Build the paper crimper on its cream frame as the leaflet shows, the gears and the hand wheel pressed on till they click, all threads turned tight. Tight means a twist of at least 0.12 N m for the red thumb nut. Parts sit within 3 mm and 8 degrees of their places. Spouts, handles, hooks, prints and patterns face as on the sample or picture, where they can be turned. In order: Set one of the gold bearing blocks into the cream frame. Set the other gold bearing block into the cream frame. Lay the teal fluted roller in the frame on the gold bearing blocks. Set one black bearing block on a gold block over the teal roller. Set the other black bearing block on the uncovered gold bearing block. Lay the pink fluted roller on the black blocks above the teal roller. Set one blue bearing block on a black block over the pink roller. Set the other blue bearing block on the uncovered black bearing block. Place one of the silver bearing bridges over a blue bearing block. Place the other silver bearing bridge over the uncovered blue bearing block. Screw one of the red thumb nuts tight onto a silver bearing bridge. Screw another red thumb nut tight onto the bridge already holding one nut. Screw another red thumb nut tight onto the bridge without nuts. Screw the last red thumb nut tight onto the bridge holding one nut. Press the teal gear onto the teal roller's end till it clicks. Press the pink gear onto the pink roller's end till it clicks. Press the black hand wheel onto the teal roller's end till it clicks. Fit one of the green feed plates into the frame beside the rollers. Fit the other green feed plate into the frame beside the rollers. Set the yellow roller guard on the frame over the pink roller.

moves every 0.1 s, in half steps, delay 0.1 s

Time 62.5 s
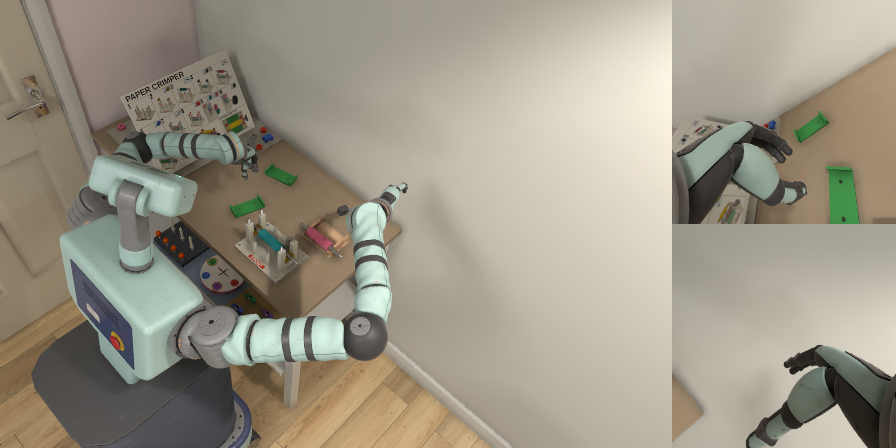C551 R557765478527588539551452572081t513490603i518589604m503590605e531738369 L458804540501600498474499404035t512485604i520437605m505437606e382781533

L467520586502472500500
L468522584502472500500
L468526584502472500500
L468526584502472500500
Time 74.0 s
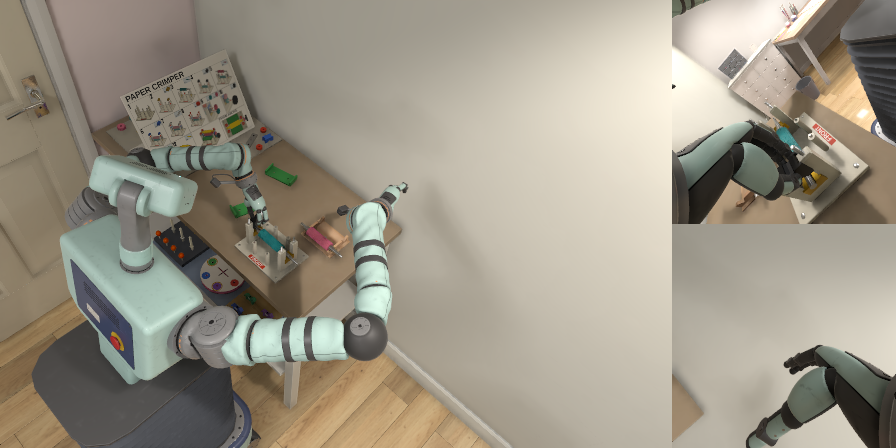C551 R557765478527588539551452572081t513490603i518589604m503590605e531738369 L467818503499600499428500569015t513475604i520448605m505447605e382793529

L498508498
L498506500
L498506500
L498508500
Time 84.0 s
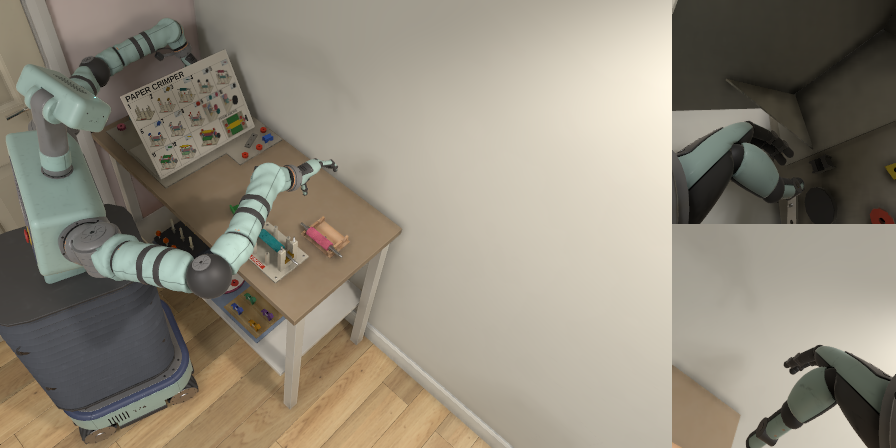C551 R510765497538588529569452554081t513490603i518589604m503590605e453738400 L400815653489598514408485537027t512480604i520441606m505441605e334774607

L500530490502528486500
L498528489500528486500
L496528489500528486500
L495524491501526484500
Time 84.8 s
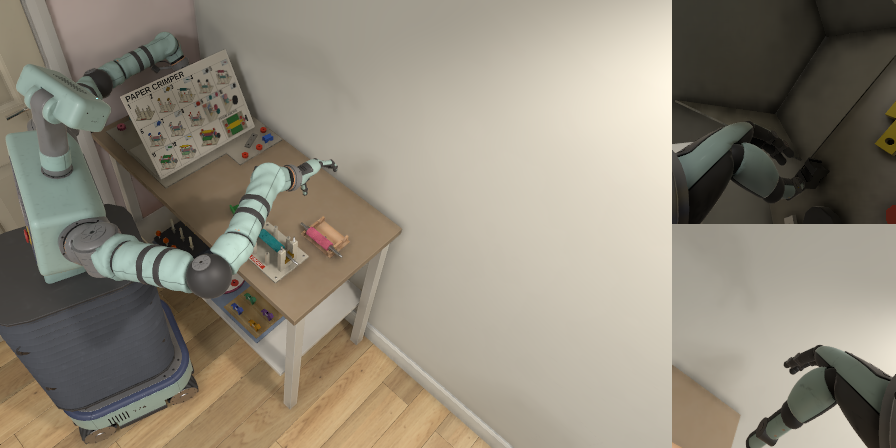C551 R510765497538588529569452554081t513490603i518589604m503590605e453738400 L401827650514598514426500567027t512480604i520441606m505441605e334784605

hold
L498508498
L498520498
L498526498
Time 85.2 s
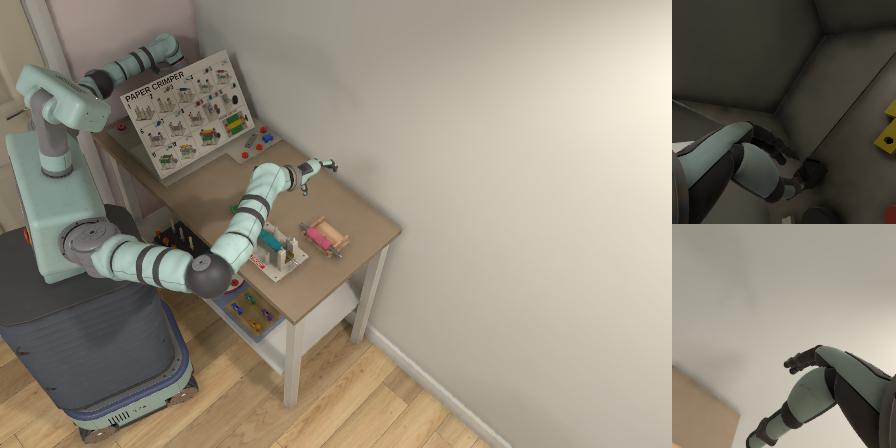C551 R510765497538588529569452554081t513490603i518589604m503590605e453738400 L401829650513598514426500567027t512480604i520441606m505441605e334784605

L498526498
L498520498
L498516498
L498508498
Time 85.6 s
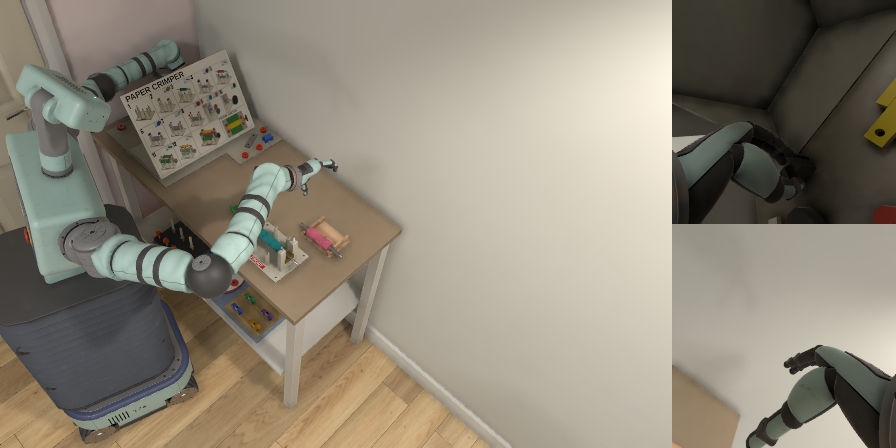C551 R510765497538588529569452554081t513490603i518589604m503590605e453738400 L401834650513598514426500567027t512480604i520441606m505441605e336787604

L499500496502500500500
hold
hold
Lt500498500i500503500m500503500
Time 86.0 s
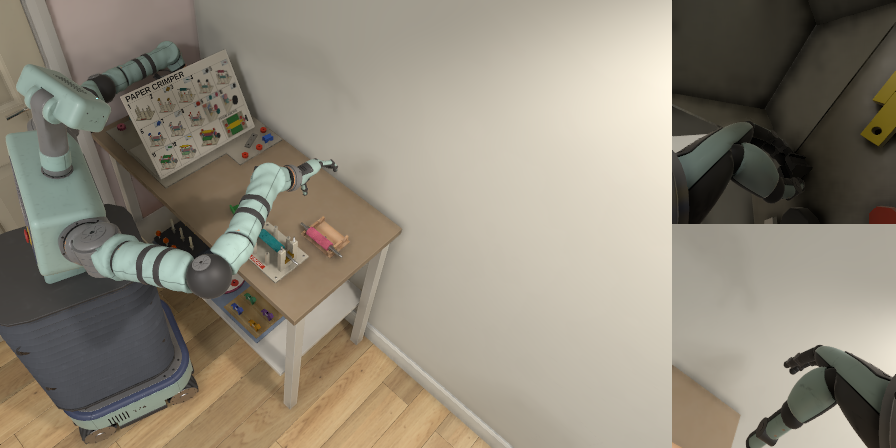C551 R510765497538588529569452554081t513490603i518589604m503590605e453738400 L401836650513598515426500567027t512480604i520441606m505441605e336787604

Lt500495500i500506500m500505500
hold
Lt500496500i500506500m500505500
Lt500496500i500506500m500505500
Lt500501500i500501500m500505500
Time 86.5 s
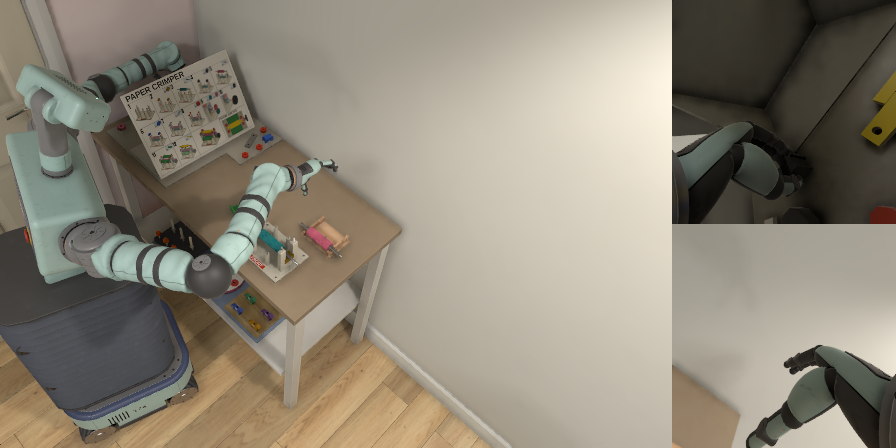C551 R510765497538588529569452554081t513490603i518589604m503590605e453738400 L401835650513598515426500567018t512477604i520447606m505446605e336787604

L498496498t501495499i499503499m500501499
Lt501489497i499504498m500502498
Lt502484495i499506497m500504497
Lt501486496
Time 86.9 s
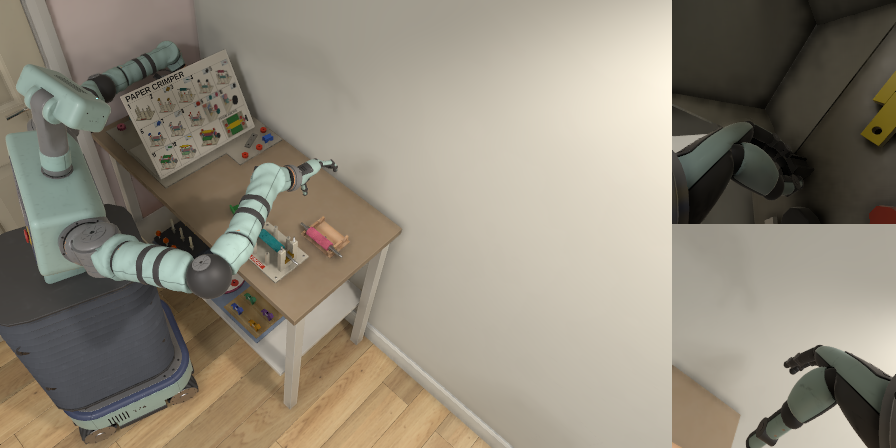C551 R510765497538588529569452554081t513490603i518589604m503590605e453738400 L401835650513598515426500567016t513477605i520448606m505447605e336787604

Li499508498m500506498
hold
hold
L498478498
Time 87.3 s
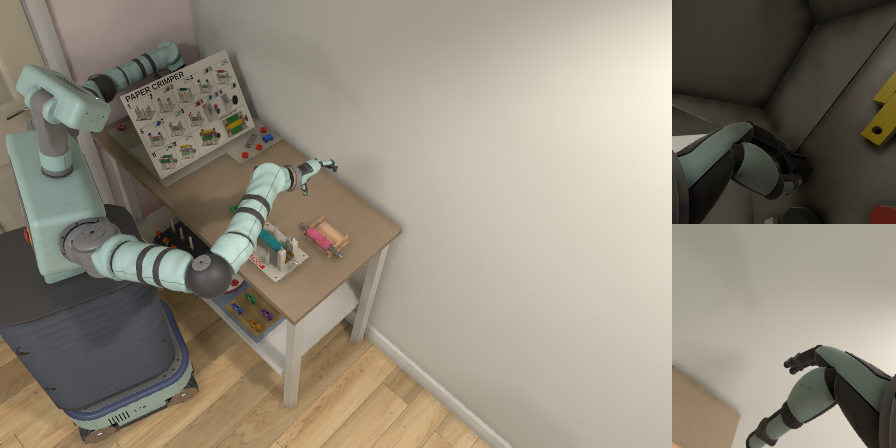C551 R510765497538588529569452554081t513490603i518589604m503590605e453738400 L401835650513598515426500567015t512475604i521448606m506447605e336787604

L498460498
L498446498500496502500
L498440500501488506500e492466511
L500448502500480512500
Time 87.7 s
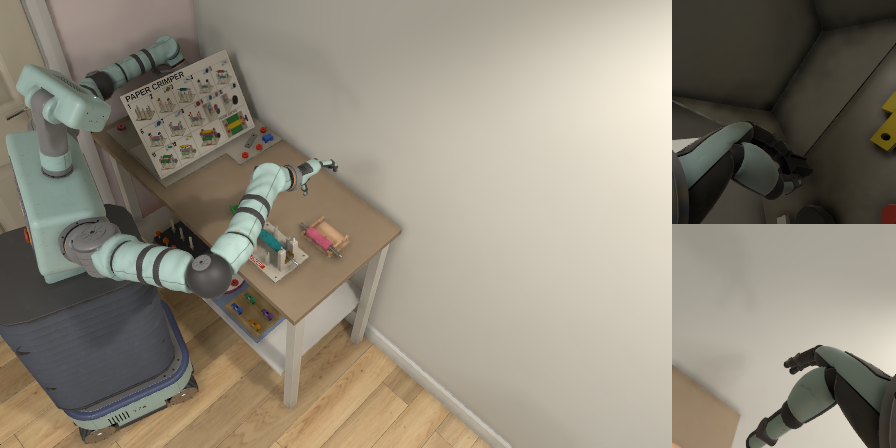C551 R510765497538588529569452554081t513490603i518589604m503590605e453738400 L401828650512598515425499566015t512475604i521448606m506447605e334784605

L501460504499474516500
L501470504499470516500
L501472506499470516500
L499470506497470516500
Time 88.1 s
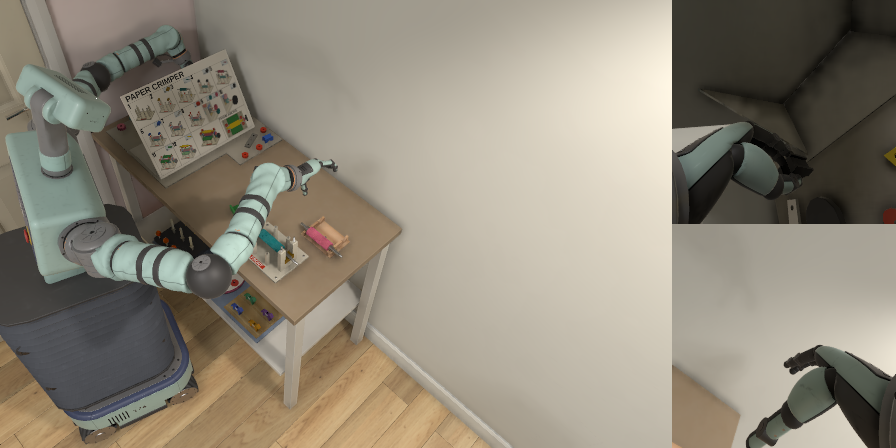C551 R510765497538588529569452554081t513490603i518589604m503590605e453738400 L401819652496599516413489548015t512475604i521448606m506447605e334776606

L497464506498468514500
L495458505498468512500
L495452505498468512500
L493444505498470512500t502487496
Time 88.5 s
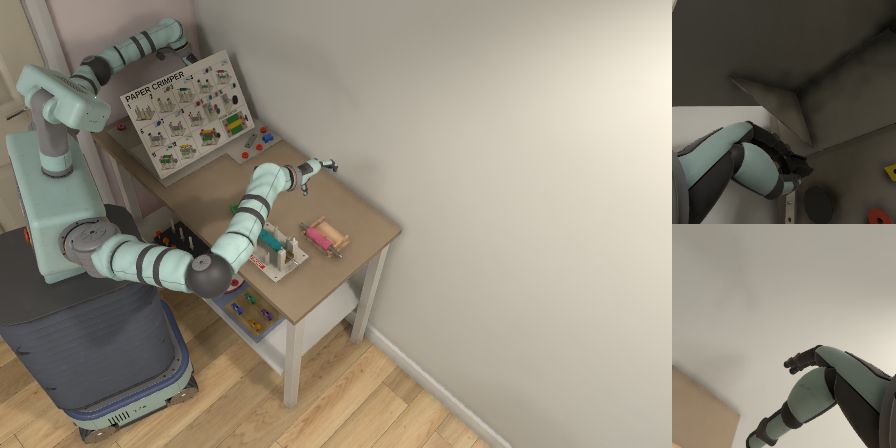C551 R510765497538588529569452554081t513490603i518589604m503590605e453738400 L400813654484598512406481529015t512475604i521448606m506447605e335772607

L491438505498470510500
L493430503499472508500
L496422501499474508500
L498420498501478506500
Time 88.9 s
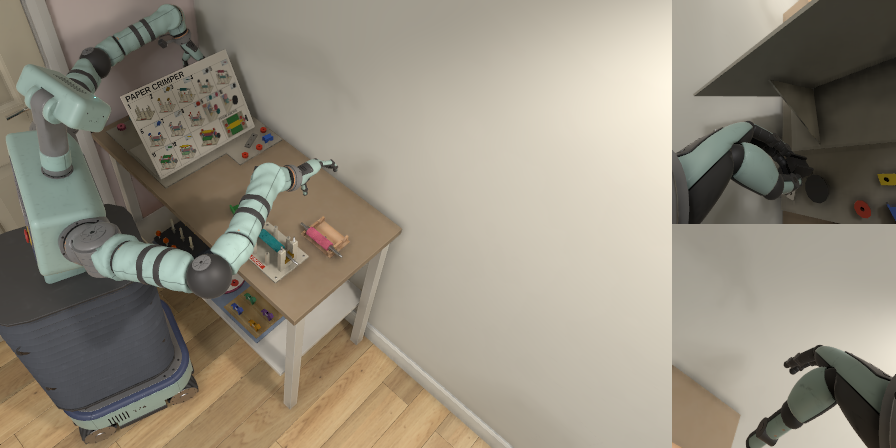C551 R510765497538588529569452554081t513490603i518589604m503590605e453738400 L399800655474596505404474507015t512475604i521448606m506447605e336765607

L501418494501484506500
L504418490499488506500
L506420489501490504500
L508424489501492504500
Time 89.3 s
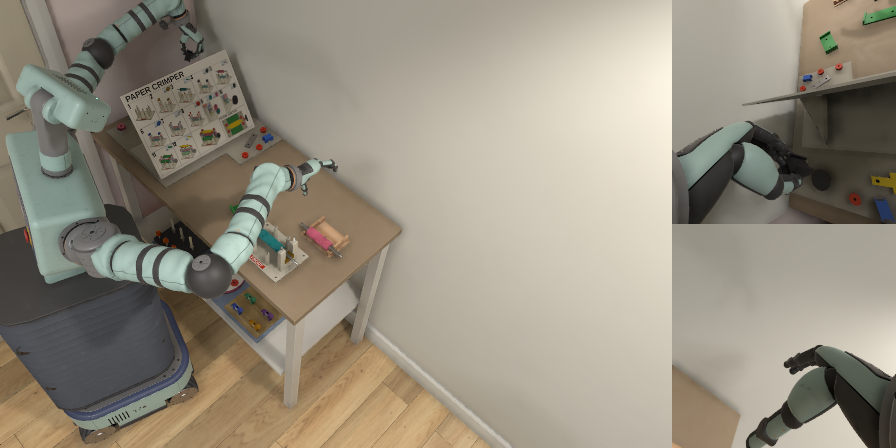C551 R510765497538588529569452554081t513490603i518589604m503590605e453738400 L399782654469595501405469494015t512475604i521448606m506447605e341756606

L508428489
L508436489502498502500
L506446489502496502500
L501468492
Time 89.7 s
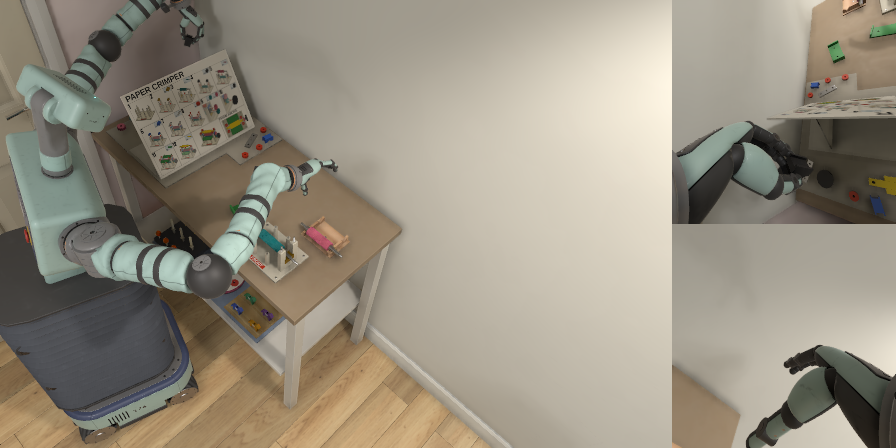C551 R510765497538588529569452554081t513490603i518589604m503590605e453738400 L401767653467594500406467490015t512475604i521448606m506447605e349747603

L499488496
hold
hold
hold
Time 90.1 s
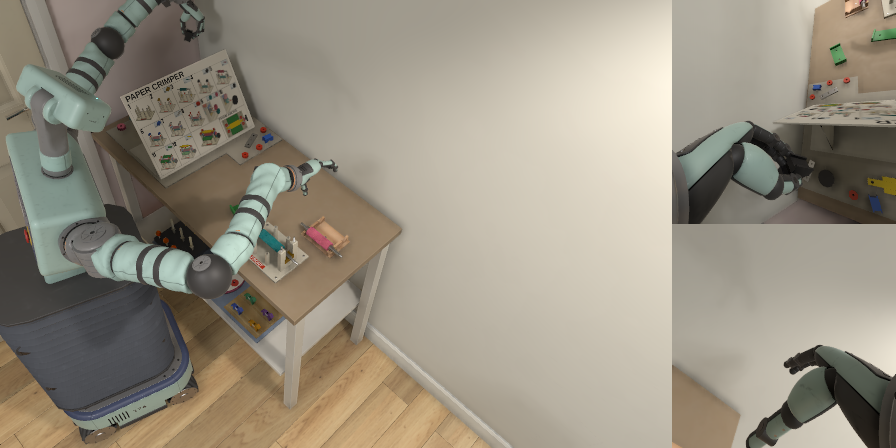C551 R510765497538588529569452554081t513490603i518589604m503590605e453738400 L401763652466594500406466489015t512475604i521448606m506447605e352744602

hold
Lt503487496
L497498493
hold
hold
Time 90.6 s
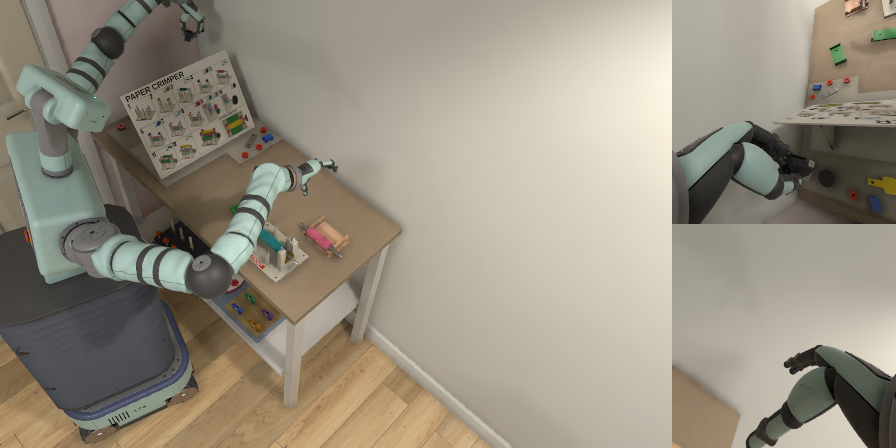C551 R510765497538588529569452554081t513490603i518589604m503590605e453738400 L401763652466594500406466489015t513475604i521448606m506447605e351744602

hold
B500497496
B501487485
B502474469
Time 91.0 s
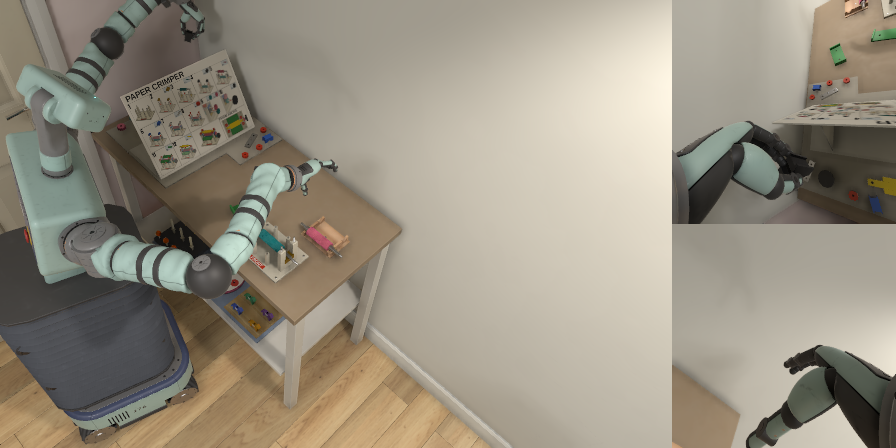C551 R510764495538588528570452553081t513490603i518589604m503590605e453738396 L403764651467594500406467490015t513475604i521448606m506447605e355744600

B502461454
B501452443
B501446437
B501444434
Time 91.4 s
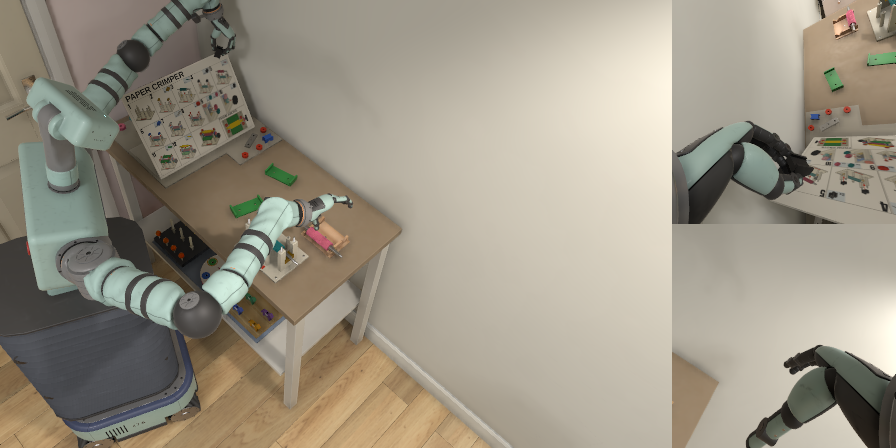C551 R521765460541588524576452544081t513490603i518589604m503590605e450738371 L434764628466594504406466502015t513475604i521448606m506447605e377744585

L488498502500500500500 B501446436
B501452442
L493500503 B501461453
B501473467
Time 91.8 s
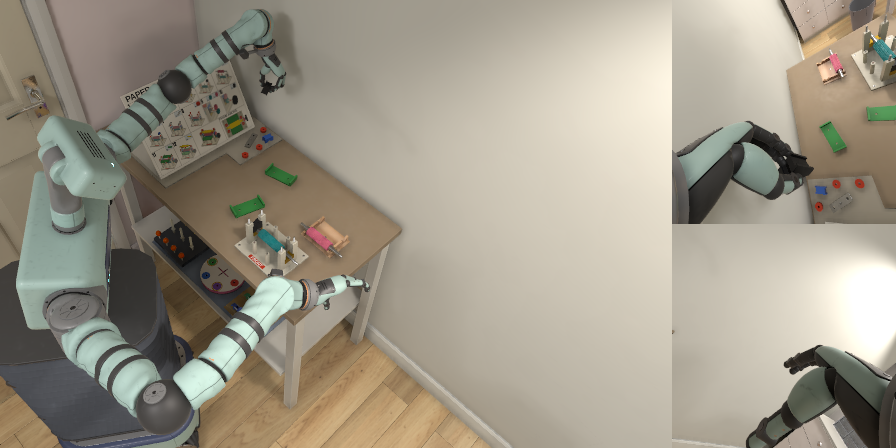C551 R526765397545588515584452527081t513490603i518589604m503590605e438738324 L477763580468594512409466522015t513475604i521448606m506447605e415744549

B501486483
hold
hold
hold
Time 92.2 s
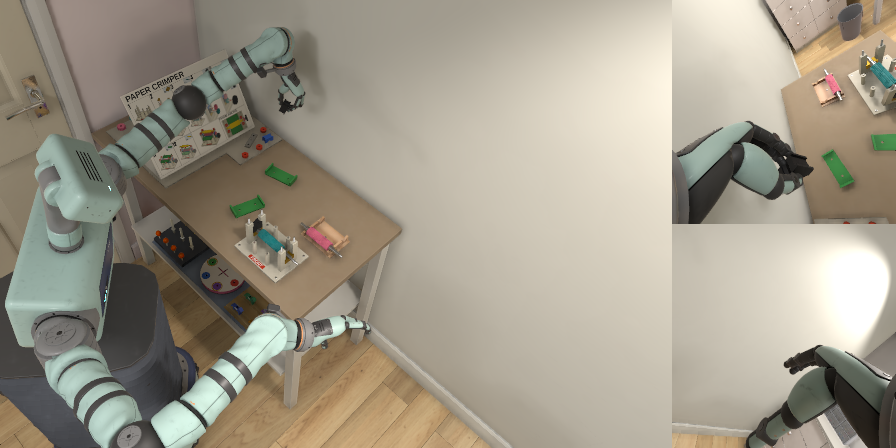C551 R525765384546588513585452523081t513490603i518589604m503590605e435738318 L485763569468594514410466526015t513475604i521448606m506447605e419744543

hold
hold
hold
hold
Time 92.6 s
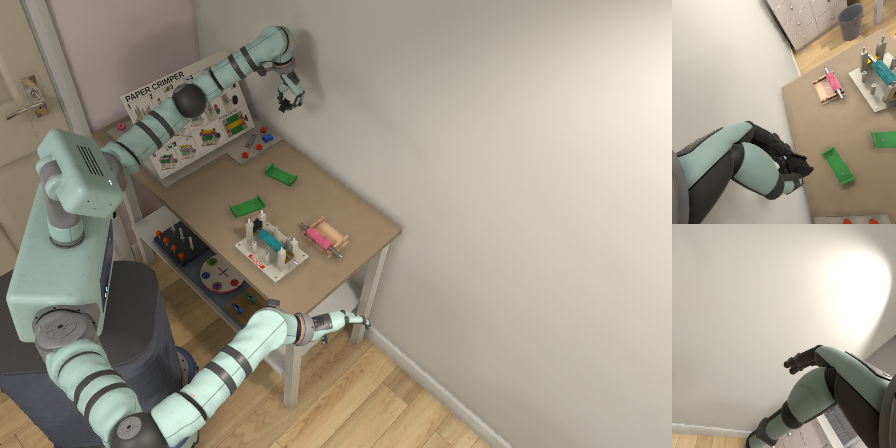C551 R525765386546588512585452523081t513490603i518589604m503590605e435738318 L485763571468594513410466526015t513475604i521448606m506447605e419744544

Lt501487496
hold
hold
L495504481500502498500
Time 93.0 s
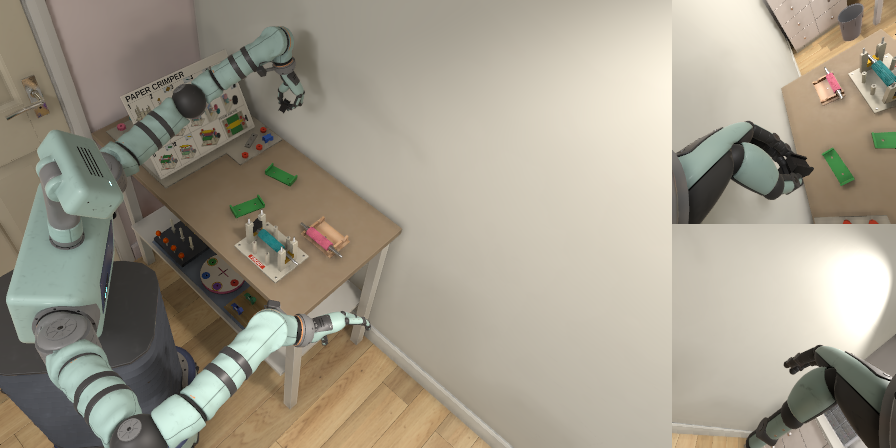C551 R525765386546588512585452523081t513490603i518589604m503590605e435738318 L485763571468594513410466526015t513475604i521448606m506447605e419744544

L491516456501506496500
L489528433501510492500
L492538415500512490500
L496542404498514489500
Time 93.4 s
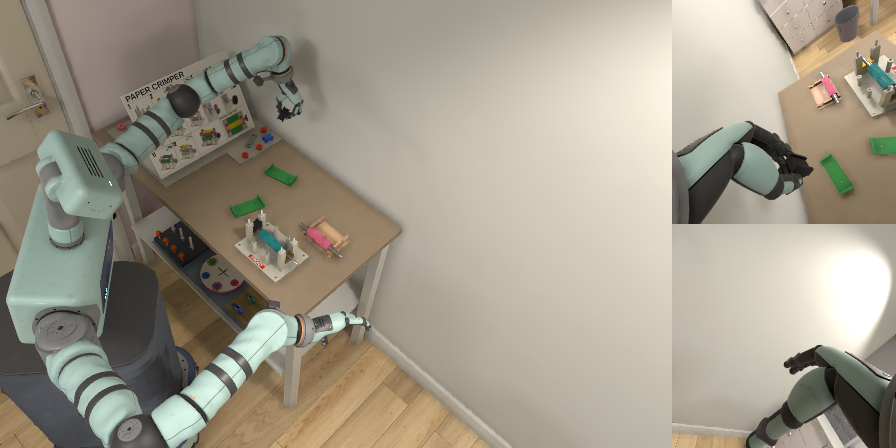C551 R525765386546588513585452523081t513490603i518589604m503590605e435738318 L484767562472595516410469529015t513475604i521448606m506447605e412750550

L499542398498516488500
L503540399498518488500
L505540399498518488500
L505540399498518488500
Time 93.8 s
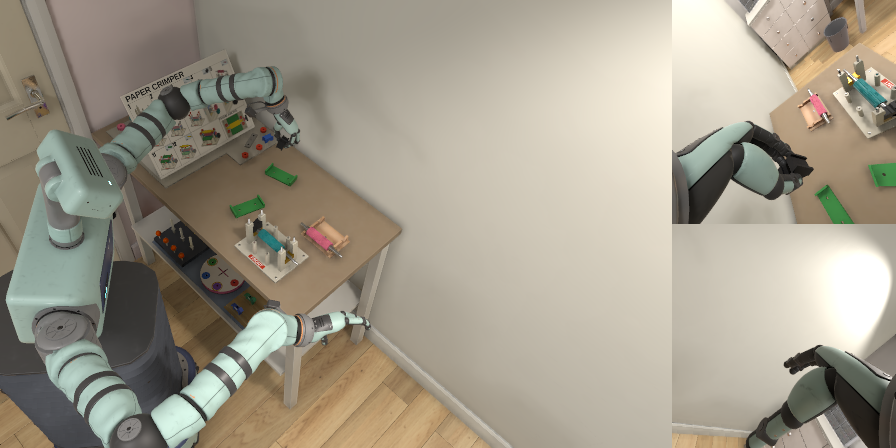C551 R525765386546588512585452523081t513490603i518589604m503590605e435738318 L485777541483597519411476540015t513475604i521448606m506447605e406757555

L505538399496520485500
L506538402496520485500
L506538402496518487500
L507536400496518487500
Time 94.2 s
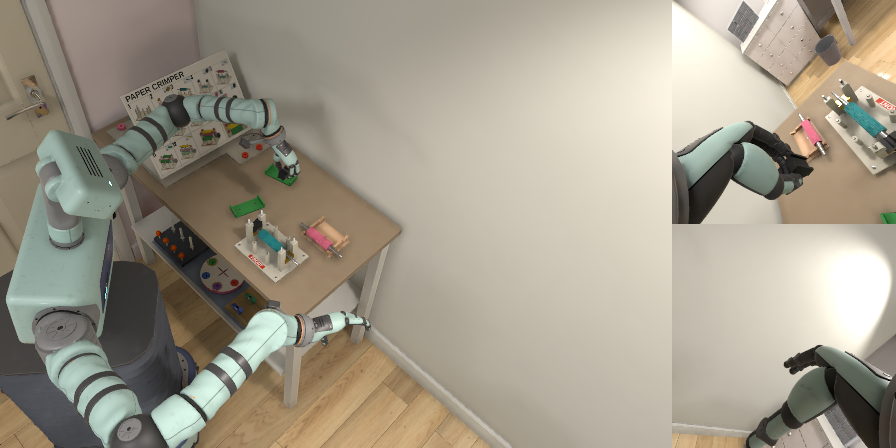C551 R525765386546588512585452523081t513490603i518589604m503590605e435738318 L487787520496598520416486552015t513475604i521448606m506447605e408763554

L507536400496518487500
L506536402496516489500
L506536402496516489500
L503534407495514491500
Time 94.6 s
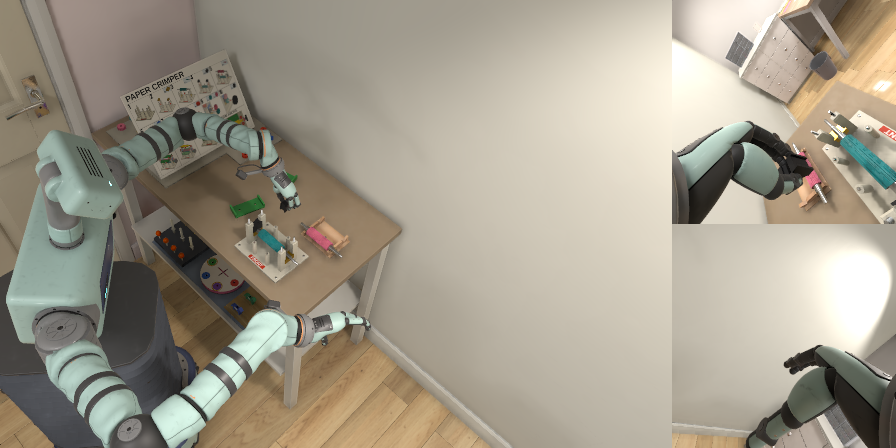C551 R525765386546588512585452523081t513490603i518589604m503590605e435738318 L490795497507598517423494563015t513475604i521448606m506447605e415772549

L500532415495510493500
L500538441e521542471
L498544477498502498500e505542485
L496534497
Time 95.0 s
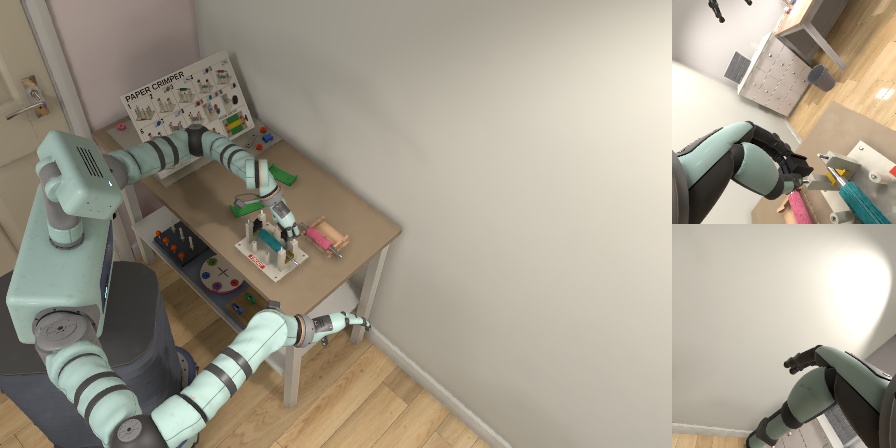C551 R525765385546588512585452523081t513490603i518589604m503590605e435738318 L491804480513598514428499569015t513475604i521448606m506447605e421780542

L497514504
L498500502
hold
hold
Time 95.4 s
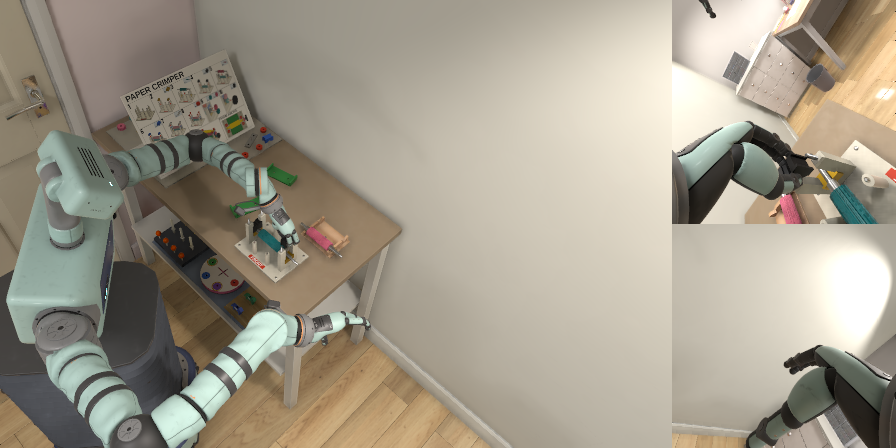C551 R525765386546588512585452523081t513490603i518589604m503590605e435738318 L491809479513598514428500569015t513475604i521448606m506447605e421784542

hold
hold
L499496504
hold
hold
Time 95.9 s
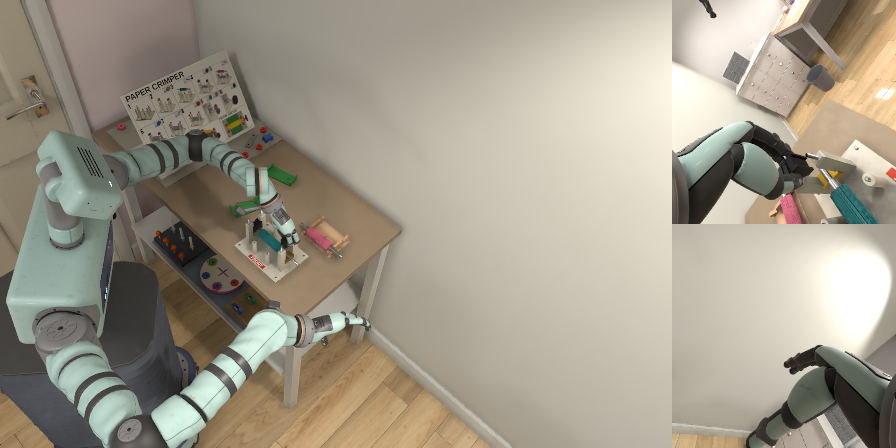C551 R525765385546588512585452523081t513490603i518589604m503590605e435738318 L491809480513598514428500569015t513475604i521448606m506447605e421784542

hold
L498498500
L500502498500498498500
L500504498498496498500
L498504498498496500500
L498504498498498500500
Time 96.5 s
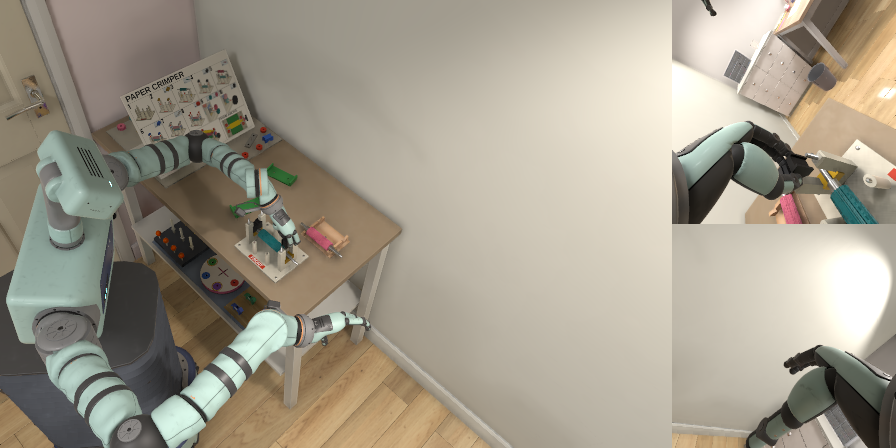C551 R525765385546588512585452523081t513490603i518589604m503590605e435738318 L491810479514598514426501568015t513475604i521448606m506447605e420785542

L498506500
L498506500
L498506500
L496508499
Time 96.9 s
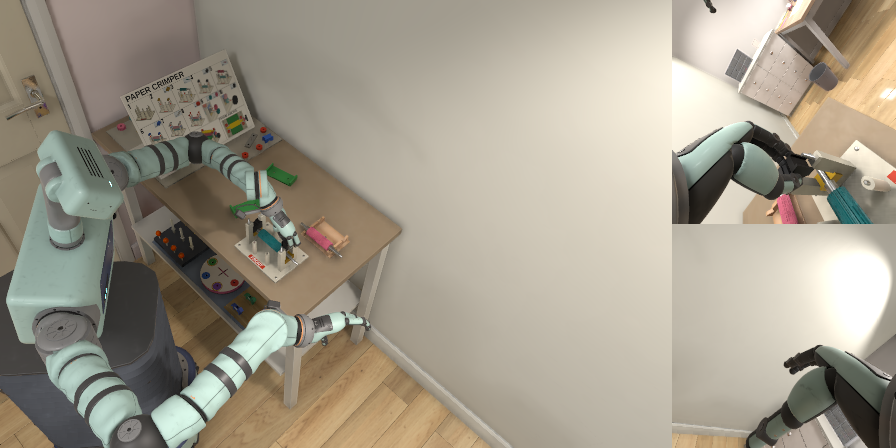C551 R525765385546588512585452523081t513490603i518589604m503590605e435738318 L492812479514598513426502567015t513475604i521448606m506447605e420786542

L496508499
L498508502
L498508502
L498506500
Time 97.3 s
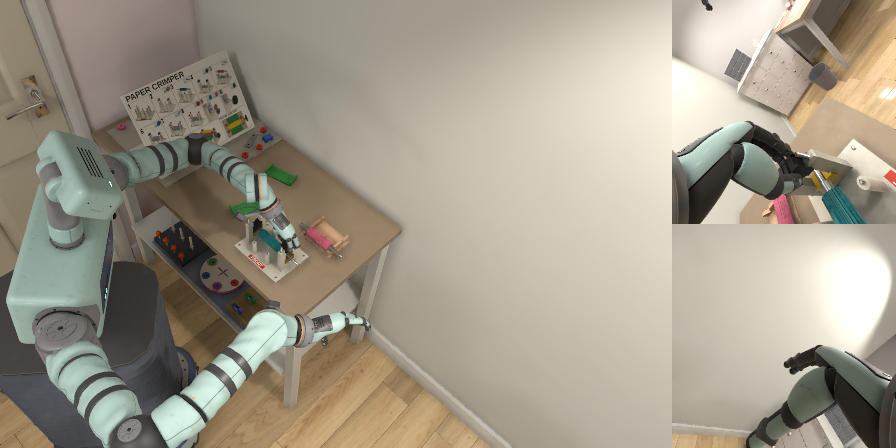C551 R525765385546588512585452523081t513490603i518589604m503590605e435738318 L491815479514598513426502567015t513475604i521448606m506447605e419787542

L498506500
L498506500
L498508500
L498508500
